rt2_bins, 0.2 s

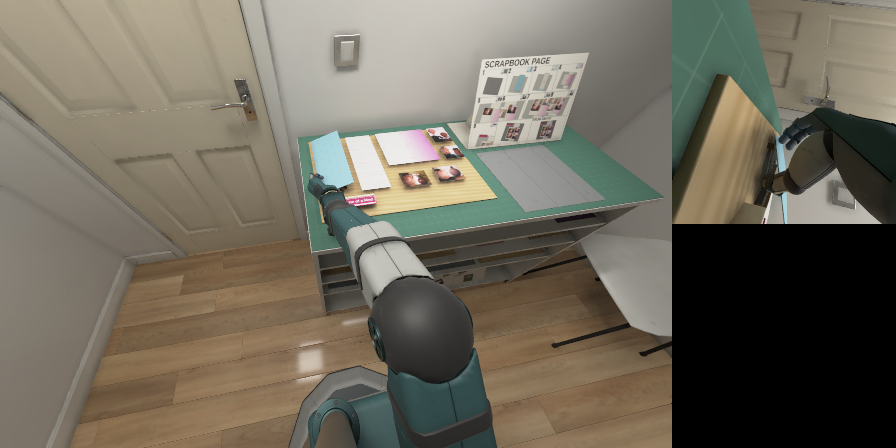R 51 782 27, 50 67 -55, -72 67 16, 52, tips 15 13 125, 21 80 125, 4 80 125. Base. Head 77 55. Camera -44 244 576, 13 56 -82, 98 -22 0

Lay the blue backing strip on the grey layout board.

0 129 129 132 134 141 122 116 128 128 128 128 128 128 128 128 128 128 128 128 128 128
